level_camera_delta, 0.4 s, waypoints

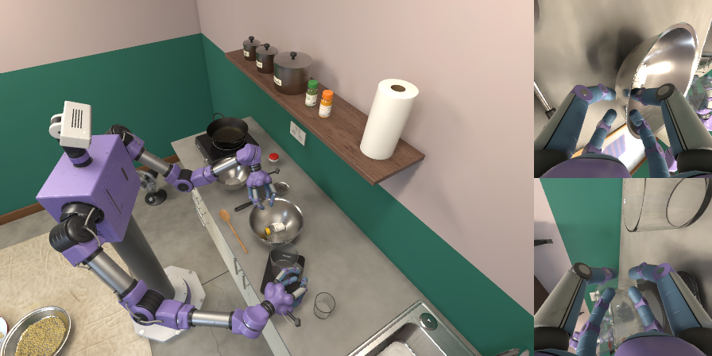R 134 1142 510, 69 25 68, -63 68 37, 36, tips 0 -28 179, 28 -1 178, 0 28 179, -33 -2 179. L -9 1144 909, 25 81 -53, 88 -42 -22, 43, tips 0 31 179, 31 0 179, 0 -31 179, -31 0 179. Camera 1248, 0 72 69, 100 0 0

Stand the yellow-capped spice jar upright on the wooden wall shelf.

R487494488500500500499t500500500i501501500m500500500r505502499 L500500500500500500499t500500500i500500500m500500500r500500500
